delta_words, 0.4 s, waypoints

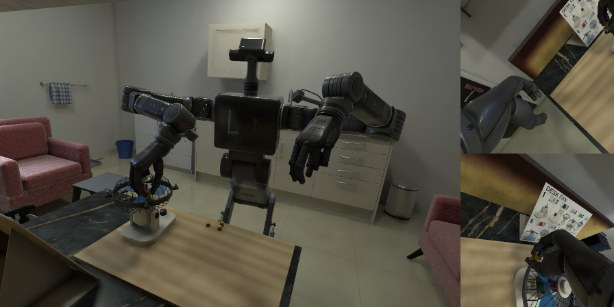R -210 299 612, 1 100 1, -78 1 -63, 7, tips 16 37 124, 23 59 125, 6 59 125, -10 43 56, -22 42 51. L 182 187 516, 0 100 1, 67 0 74, 36, tips 15 -21 125, 23 -72 125, 6 -72 126, -10 -40 66, -21 -39 59. Base. Camera 1267, 2 28 96, 100 -6 0

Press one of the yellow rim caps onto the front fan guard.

R left 4 up 2 near 3 tipaway 0 close 7t501511496i499494498m500494497r499500500l501499501 L up 2 tipaway 0 close 1t500500500i500500500m500500500r500500500l500500500 B500500500
